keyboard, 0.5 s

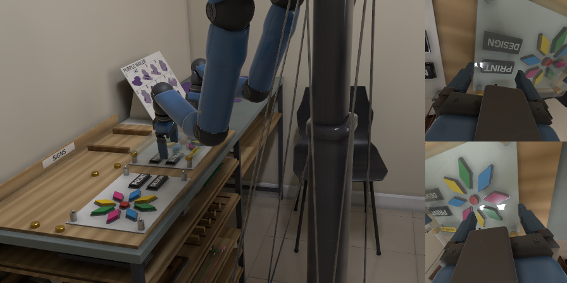R -107 634 1929, -16 96 -21, 30 25 92, 94. L -190 637 1672, 0 97 26, 29 -25 92, 94. Base. Camera 1533, -2 35 94, 100 5 0

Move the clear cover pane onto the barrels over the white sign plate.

R> a9 r8 s30 L> a9 r8 s31
